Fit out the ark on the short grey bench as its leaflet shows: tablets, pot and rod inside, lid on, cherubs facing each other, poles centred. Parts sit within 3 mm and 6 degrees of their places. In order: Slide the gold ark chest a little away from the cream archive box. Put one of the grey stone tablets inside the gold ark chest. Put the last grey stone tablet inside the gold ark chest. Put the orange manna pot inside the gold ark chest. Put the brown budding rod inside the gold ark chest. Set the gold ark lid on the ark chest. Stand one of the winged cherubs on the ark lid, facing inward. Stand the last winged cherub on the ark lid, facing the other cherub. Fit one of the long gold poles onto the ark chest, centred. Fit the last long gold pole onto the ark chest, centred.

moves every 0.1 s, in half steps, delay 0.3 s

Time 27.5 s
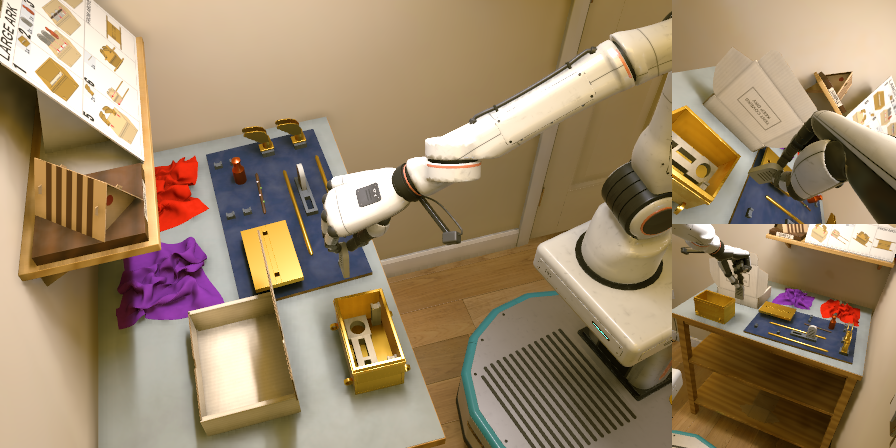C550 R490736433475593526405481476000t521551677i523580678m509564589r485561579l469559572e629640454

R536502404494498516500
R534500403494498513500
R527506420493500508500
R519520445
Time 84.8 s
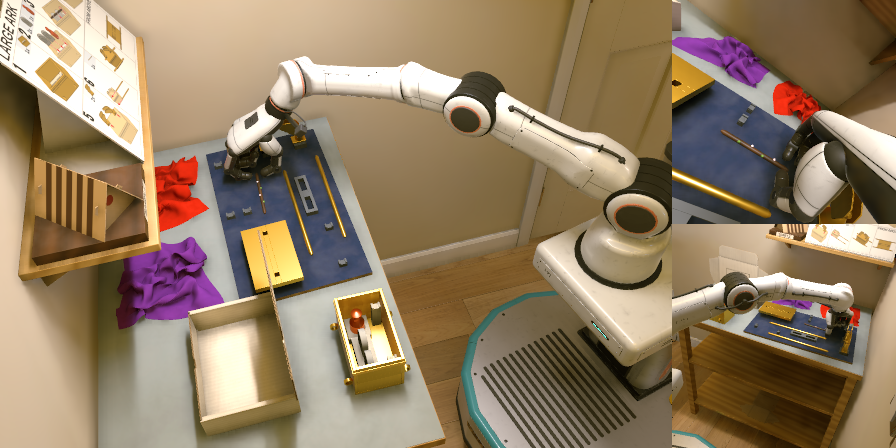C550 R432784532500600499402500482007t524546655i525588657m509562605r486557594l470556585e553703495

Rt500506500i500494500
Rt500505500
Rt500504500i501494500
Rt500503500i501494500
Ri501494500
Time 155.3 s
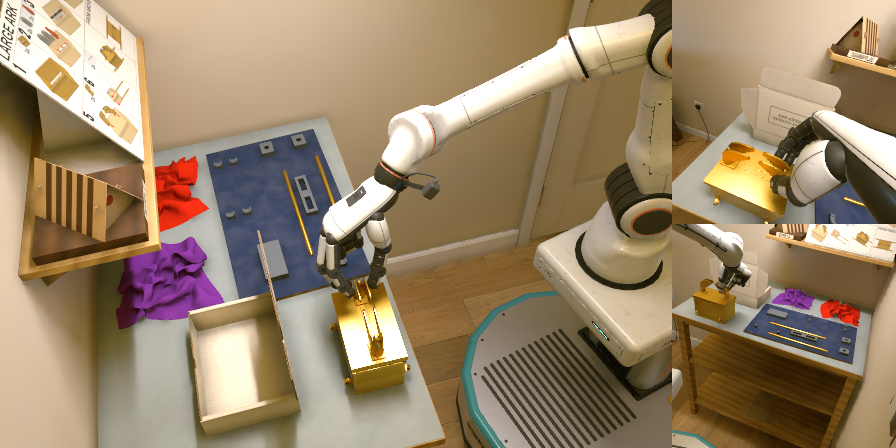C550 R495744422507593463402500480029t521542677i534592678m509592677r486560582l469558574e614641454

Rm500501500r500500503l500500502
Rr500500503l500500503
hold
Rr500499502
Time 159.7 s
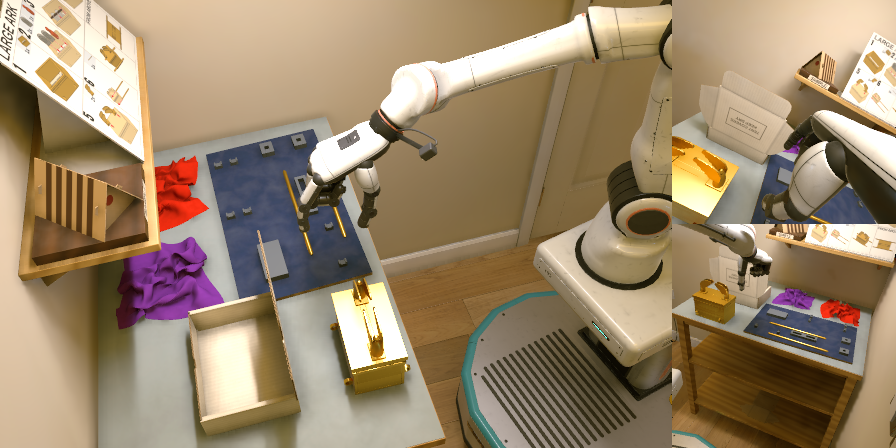C550 R483730451483597483404480482054t522517677i522622678m509562605r486557594l470556585e621640455

R470500577509498505500t500506486i501488481
R467498577505498497500i502489483
R466498579502496489500t501507492i502490490
R464498578499496483500t502512494i501490497
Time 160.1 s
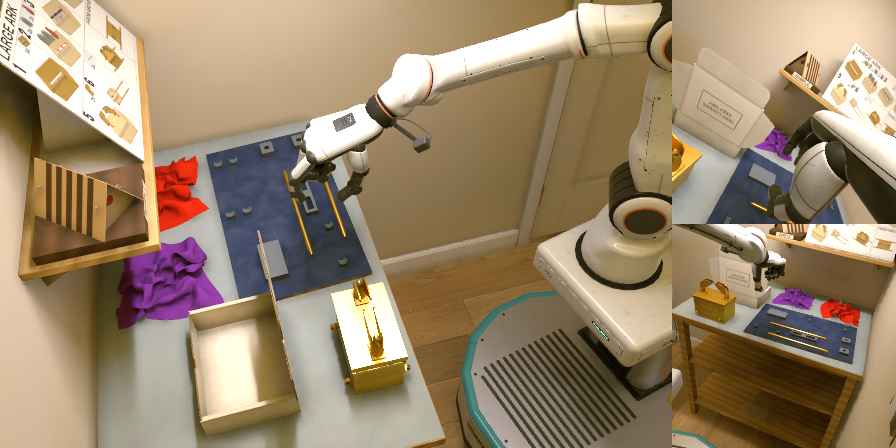C550 R476730468475596492406473479034t522529663i522605667m509562605r486557594l470556585e615641457

R465498581499496480500t502511496i501489500
R465498581498494477500i500495500
R466498579497494479500t501503500i501495500
R466500579499496483500
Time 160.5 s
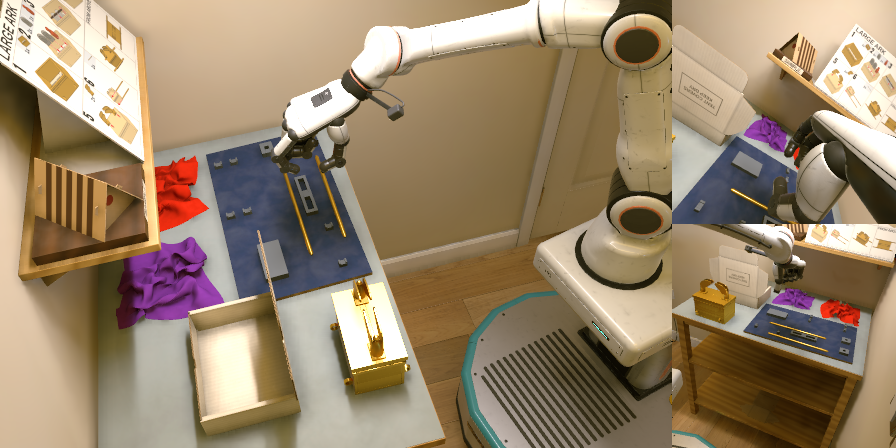C550 R469730485487599491404485476016t524539655i524592657m509562605r486557594l470556585e600645465

R467502577503498487500t500501500
R470508572504498493500t500502500
R475516563504500498500t500503500
R480526554506500502500t500501499i500498499
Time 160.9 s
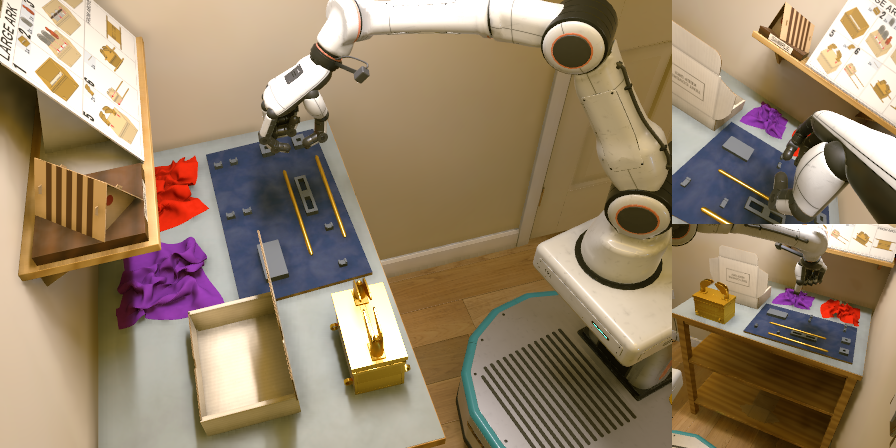C550 R462731503501599489404498472011t525542655i525588657m509562605r486557594l470556585e583656477

R483530541506498502500t500504498i500495498m500500497r500501497l500500497
R488534532506498502500t500501500i499500500m500501500r500500501l500499500
R491538526m500500501r500500501l500500501
R493538520503500503500
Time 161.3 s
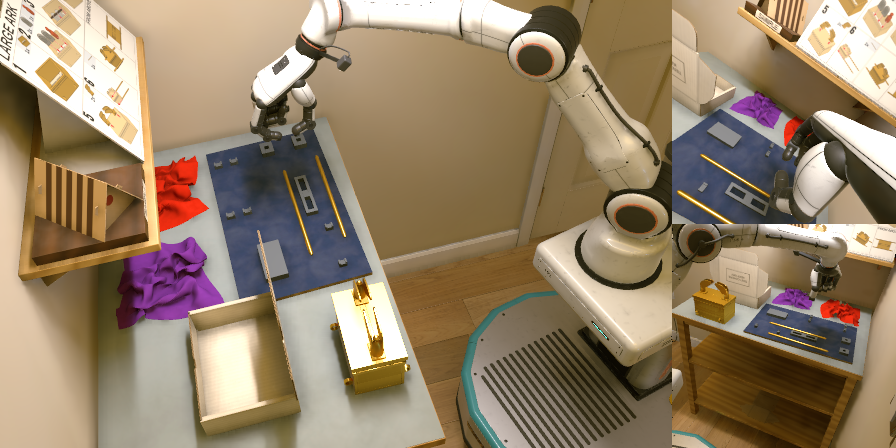C550 R457736515503600492404500471008t525545654i525586656m509562605r486557593l470556584e575664484

R494536516i500501500
R497536513503500503500
R497534513
R497534513
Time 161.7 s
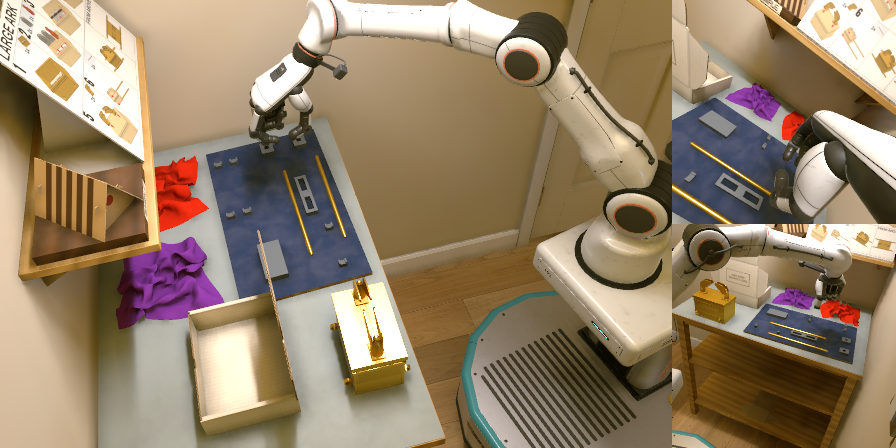C550 R454745520502600494405500470007t525546655i525588657m509561605r486557594l469556585e572668487

R497536513502500501500
R497536513
R498536511503500500500
R497534513
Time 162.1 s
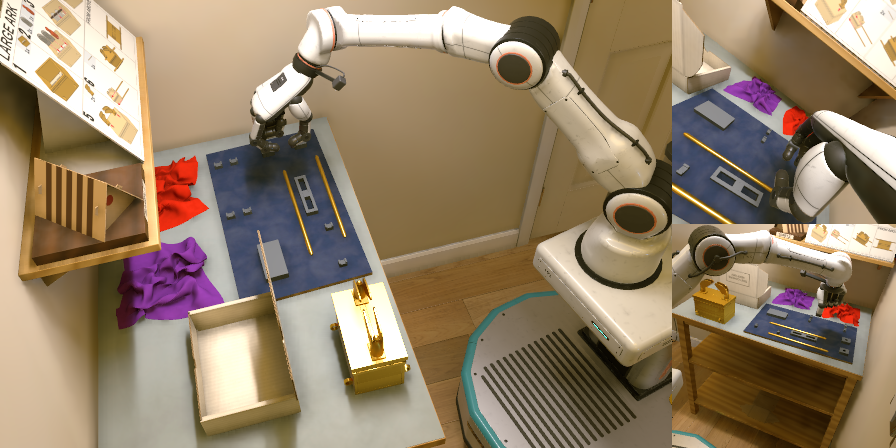C550 R453753523501600495405500470008t525546655i525588657m509562605r486557594l469556585e570671488

R495534512502500501500
R497536513503500503500
R498536511
R498534511
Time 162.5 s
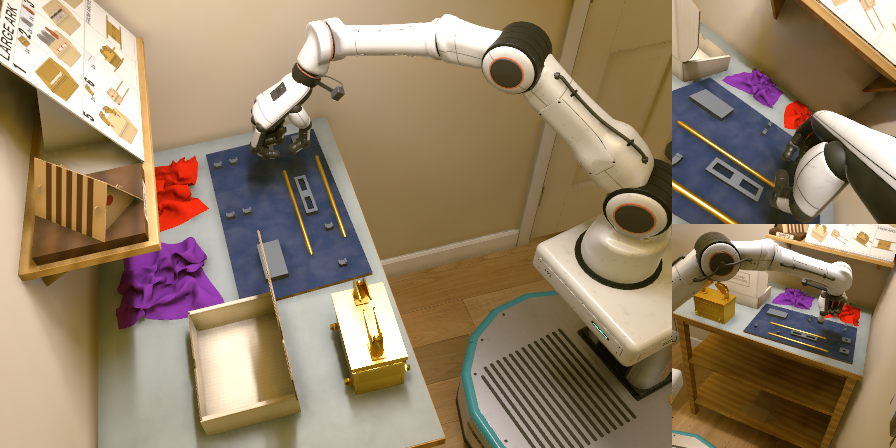C550 R452761526502600496405500470008t525545655i525588657m509562605r486557594l469556585e567675491

R497534513502500501500
R497536513
R497534513
R497532513502500501500
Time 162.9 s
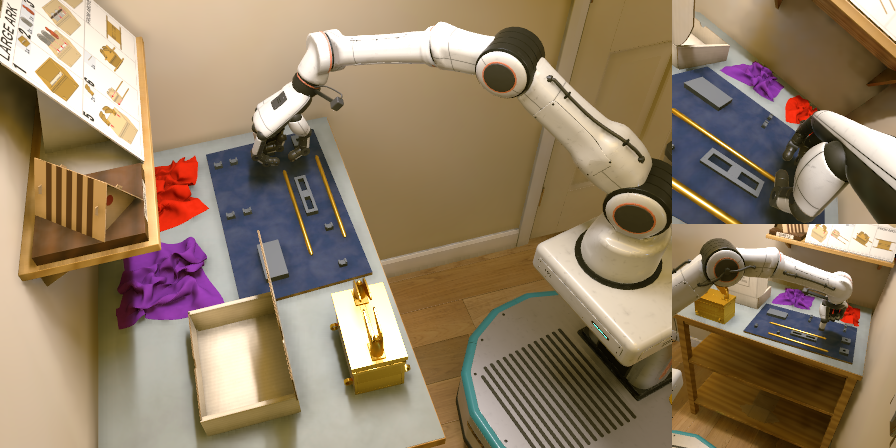C550 R451770529501600497405500470008t525545655i525588657m509562605r486557594l469556585e565679493

R498528511
R500516506502500501500
R502502501
R501498498
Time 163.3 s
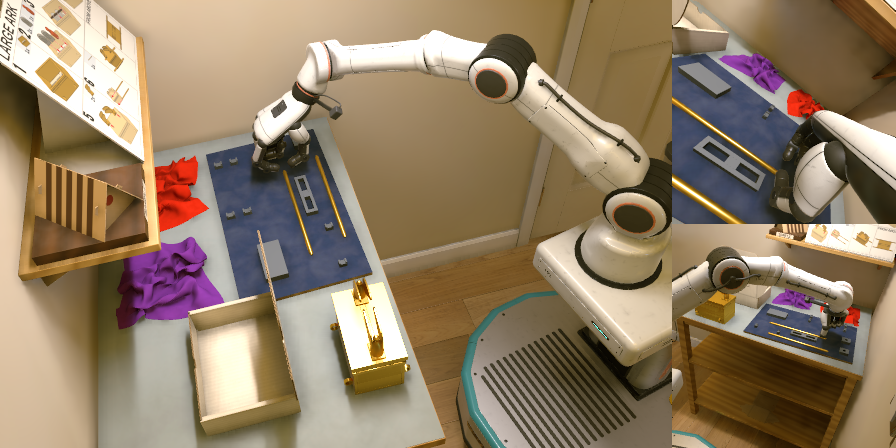C550 R450777532501600498405500470008t525545655i525588657m509562605r486557594l469556585e563683495

hold
hold
hold
hold
R504496498
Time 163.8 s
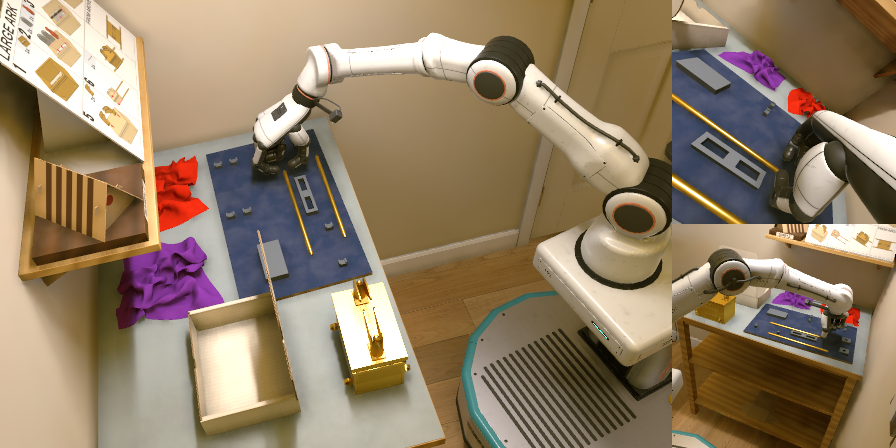C550 R450778532501600499405500470008t525545655i525588657m509562605r486557594l469556585e563684495

hold
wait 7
R501512498
R501526498
R501530498
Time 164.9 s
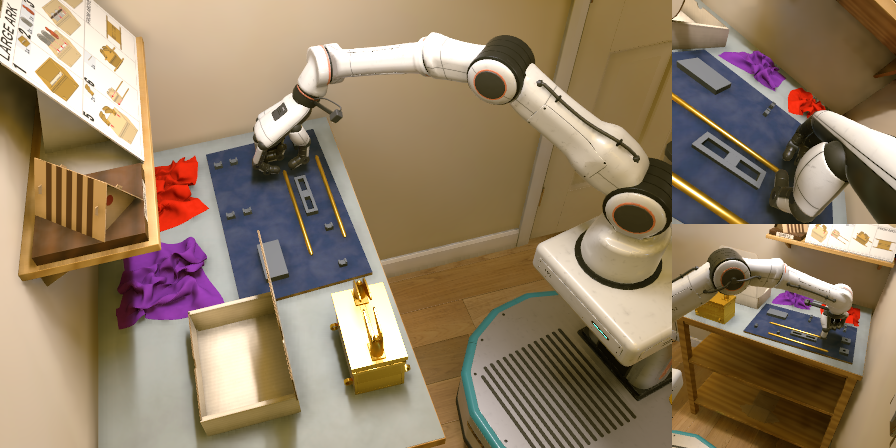C550 R450778532501600499405500470008t525545655i525588657m509562605r486557594l469556585e563683495

R500520500502500501500
R501508498
hold
R503498500
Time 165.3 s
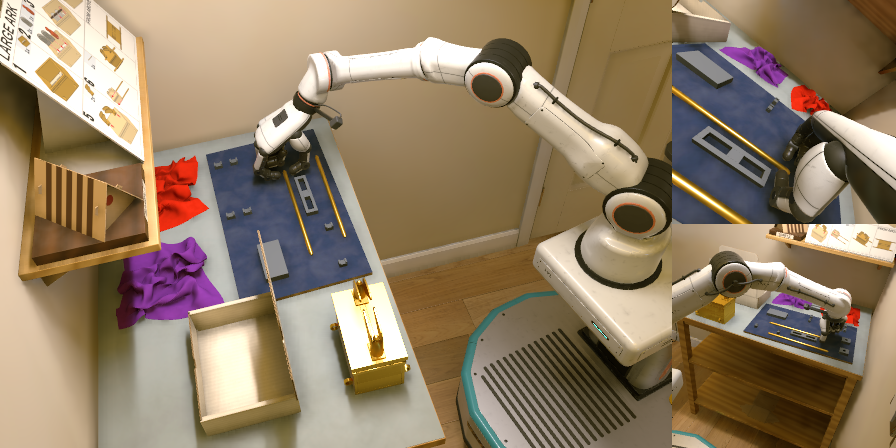C550 R449784532501600499405500470008t525545655i525588657m509562605r486557594l469556585e562686495

hold
R503498500
hold
Rt500505500i500495500
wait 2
Rt500503500i501495500
